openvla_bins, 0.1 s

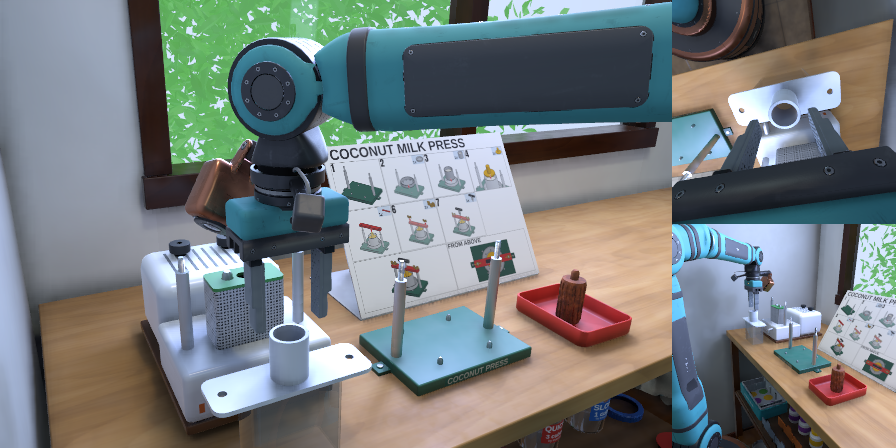R -48 89 561, -2 95 33, -87 14 -47, 58. Camera 1265, 2 -95 -32

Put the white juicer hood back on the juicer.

128 136 131 128 128 128 134
